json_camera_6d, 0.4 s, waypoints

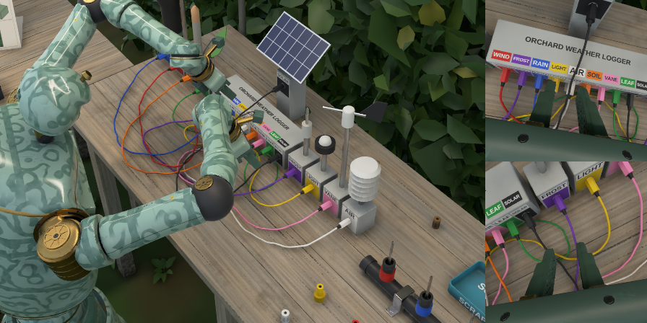R 27 -6 1860, 47 50 72, 34 65 -68, 27. L -41 -189 1989, 48 36 80, 57 56 -60, 27. Base. Camera 2279, -3 -71 -71
{"right": {"position": [0.027, -0.006, 1.860], "rotation": [0.813, -0.566, -0.139, 0.339, 0.652, -0.678], "gripper": 0.027}, "left": {"position": [-0.041, -0.189, 1.989], "rotation": [0.662, -0.747, -0.066, 0.572, 0.559, -0.600], "gripper": 0.027}, "base": [0.000, 0.000, 0.000]}

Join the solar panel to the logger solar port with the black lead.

{"right": {"position": [0.008, -0.008, 1.838], "rotation": [0.814, -0.565, -0.138, 0.338, 0.652, -0.679], "gripper": 0.027}, "left": {"position": [-0.118, -0.165, 1.961], "rotation": [0.666, -0.743, -0.057, 0.573, 0.560, -0.598], "gripper": 0.027}, "base": [0.000, 0.000, 0.000]}
